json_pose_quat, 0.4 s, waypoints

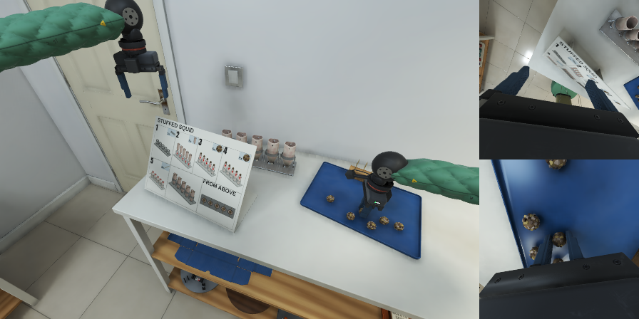R 614 -440 23, 0 0 -100, 94 -34 0, 27. L 806 298 375, 0 0 -100, 0 -100 0, 110. Base. Camera 148 -1 637, 78 0 -63, 0 -100 0
{"right": {"position": [0.614, -0.440, 0.023], "rotation": [0.000, -0.819, -0.574, 0.001], "gripper": 0.027}, "left": {"position": [0.806, 0.298, 0.375], "rotation": [0.001, -1.000, 0.000, 0.001], "gripper": 0.110}, "base": [0.000, 0.000, 0.000]}

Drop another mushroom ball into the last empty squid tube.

{"right": {"position": [0.628, -0.429, 0.072], "rotation": [0.001, -0.819, -0.574, 0.001], "gripper": 0.026}, "left": {"position": [0.806, 0.297, 0.375], "rotation": [0.000, -1.000, 0.000, 0.000]}}
